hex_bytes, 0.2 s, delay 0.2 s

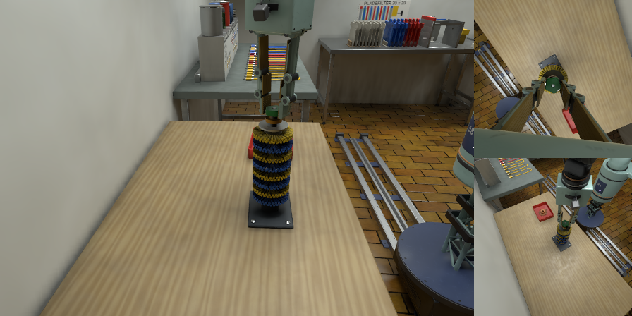R 84 249 701, 0 100 0, -75 0 66, 41. Camera 561, -1 49 87, 100 2 0

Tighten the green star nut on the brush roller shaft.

8007FF8008057FFC03D7F
